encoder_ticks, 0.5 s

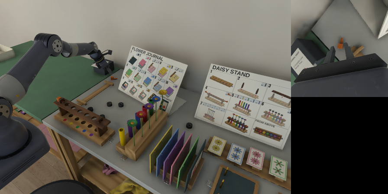R joints -14 78 31 -21 50 -125, 794 126 71, 43 -17 -89, -48 -87 -7, 32. Torso joints 548. Base. Camera -54 -744 727, 66 45 -60, 55 -84 -2
1885,2934,2405,1810,2613,623,32,548,0,0,2048

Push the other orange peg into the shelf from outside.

1879,2949,2416,1774,2581,588,32,548,0,0,2048
